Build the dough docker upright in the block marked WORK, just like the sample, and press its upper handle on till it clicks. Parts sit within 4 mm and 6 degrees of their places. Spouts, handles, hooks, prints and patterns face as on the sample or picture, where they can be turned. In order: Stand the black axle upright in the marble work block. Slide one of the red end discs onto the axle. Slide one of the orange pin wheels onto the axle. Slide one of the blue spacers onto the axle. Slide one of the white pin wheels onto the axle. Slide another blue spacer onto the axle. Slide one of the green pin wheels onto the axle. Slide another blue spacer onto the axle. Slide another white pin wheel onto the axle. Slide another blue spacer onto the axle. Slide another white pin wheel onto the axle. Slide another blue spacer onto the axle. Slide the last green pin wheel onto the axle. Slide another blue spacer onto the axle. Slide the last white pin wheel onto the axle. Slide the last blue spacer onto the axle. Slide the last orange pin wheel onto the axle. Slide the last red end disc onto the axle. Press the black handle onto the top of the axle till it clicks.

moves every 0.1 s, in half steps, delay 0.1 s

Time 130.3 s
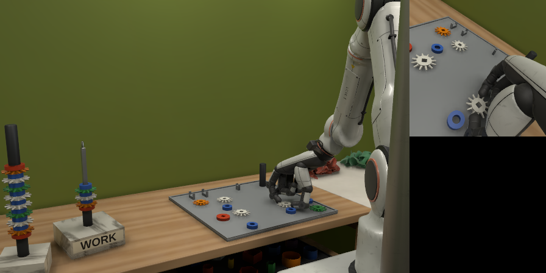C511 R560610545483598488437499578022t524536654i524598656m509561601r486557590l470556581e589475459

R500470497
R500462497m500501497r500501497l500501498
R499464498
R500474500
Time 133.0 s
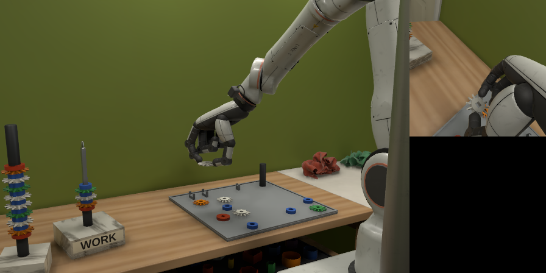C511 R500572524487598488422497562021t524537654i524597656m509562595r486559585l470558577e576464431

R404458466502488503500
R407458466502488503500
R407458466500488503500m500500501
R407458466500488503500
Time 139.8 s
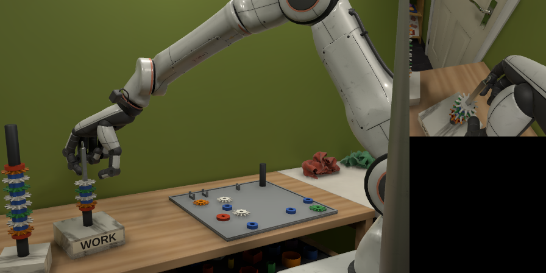C511 R429570494488599488409494540030t523531656i523602658m509562605r486556592l469557583e548473437

R567500549500508500500r500501502l501499501
R583508541498510501500r500501501
R594512535500512500500
R603516531500514500500
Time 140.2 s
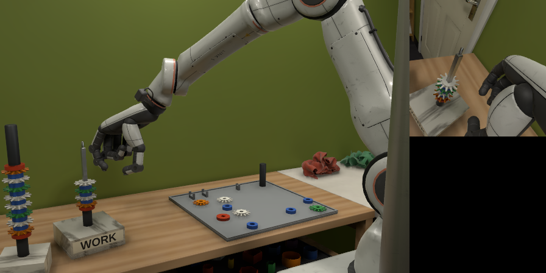C511 R443571504487598488411494546030t523531656i523602658m509562605r486557594l470556584e554471438

R602518526499516498500
R604520525498518497500
R604520525498520497500
R603520523499520498500
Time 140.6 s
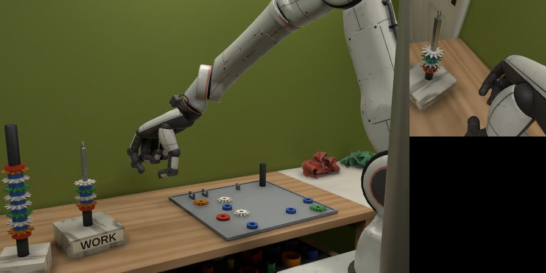C511 R466575510485598489418494557030t523531656i523602658m509562605r486557594l470556584e564467435

R604520522499520498500
R604520522498522497500
R604522522498522497500
R605522524499522498500
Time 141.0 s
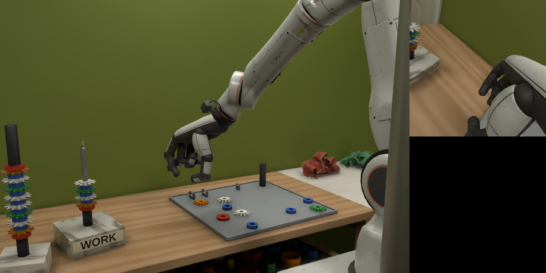C511 R485579515483598490427495568030t523531656i523602658m509562605r486557594l470556584e573464430

R607522522499522498500
R606522521498522497500
R603522521498522497500
R603522523498522497500
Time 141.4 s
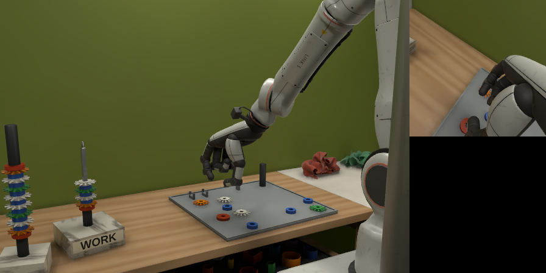C511 R510584520481598491442496581030t523531656i523602658m509562605r486557594l470556584e578463426

R603524523498522497500
R601524522498520497500
R604526522498518497500
R600528523499516498500
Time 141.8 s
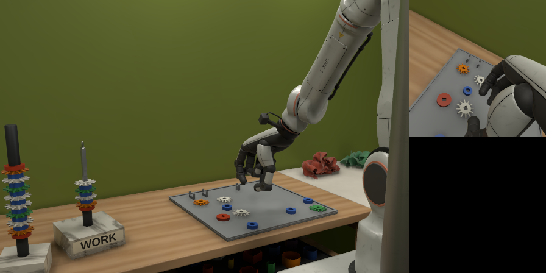C511 R533589526480598492455498589030t523531656i523602658m509562605r486557594l470556584e581463425

R599530521500516497500
R592534519500514497500
R580538518499512496500
R560542514498508497500
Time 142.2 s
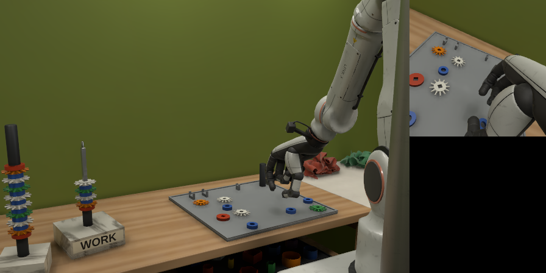C511 R551595530479598494465498593030t523531656i523602658m509562605r486557594l470556584e584463429

R540542509499504498500
R522538505
R510530503
R503516500
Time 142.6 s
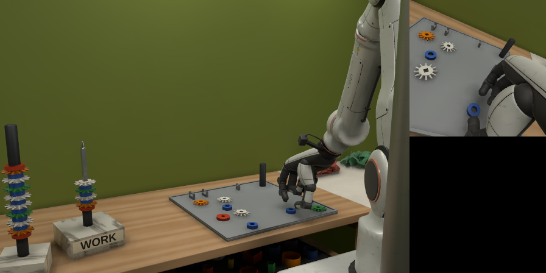C511 R561605532479598494468500595030t523531656i523602658m509562605r486557594l470556584e586466438

R502504499502502499500
hold
R499498498
Rt501503498i501497498
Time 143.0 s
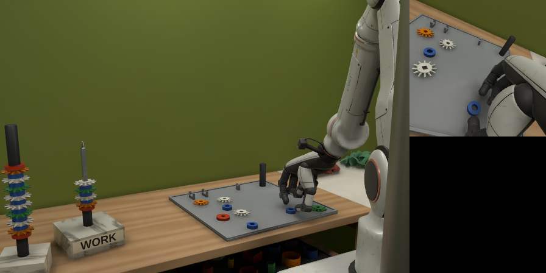C511 R562606532480598494469499595030t523531656i523602658m509562605r486557594l470556584e586466440

R499506498t501505498i501495498
R496514498
R498518497i500495500
R499514498t501505500i501495500
